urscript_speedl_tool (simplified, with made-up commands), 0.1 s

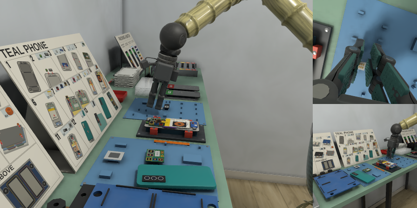R 9 294 841, -21 98 2, 11 0 99, 14. Camera 338, 1 34 94, 100 -4 0

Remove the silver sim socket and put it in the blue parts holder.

speedl(in_tool([-0.013, 0.017, 0.036, 0.00, 0.00, 0.00]), a=5)
rq_move(236)
